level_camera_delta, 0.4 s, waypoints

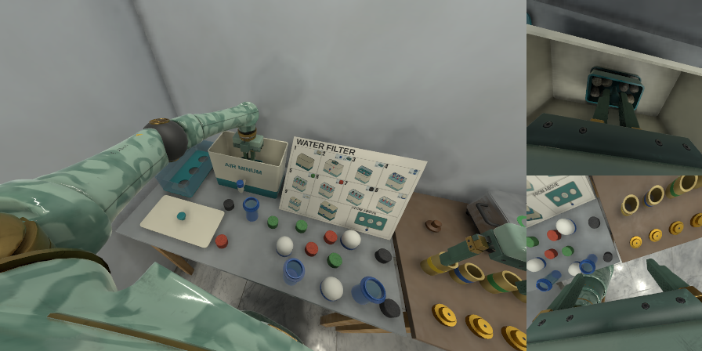R 421 370 86, 0 100 0, 91 0 -41, 110. L -57 513 553, 1 100 0, 95 -1 -30, 17. Base. Head 24 48. Camera 641, 0 74 67, 100 0 0

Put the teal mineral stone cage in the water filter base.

R500500500 L501509497503499499483 B500500500
